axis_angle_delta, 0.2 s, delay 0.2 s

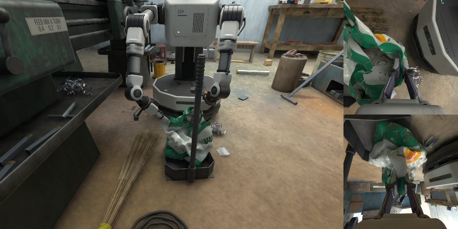R 560 -110 256, -25 61 -75, -93 -37 1, 12. L 472 52 270, -48 -45 -75, -87 34 35, 3. Camera 1303 -1 733, -85 -8 -52, -10 100 0

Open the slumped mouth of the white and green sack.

right position: 0.7 -1.1 0.3; rotation: -0.79 -0.61 -0.02 0.7; gripper: 0.0
left position: -0.2 0.4 0.3; rotation: 0.41 0.53 -0.74 0.5; gripper: 0.0
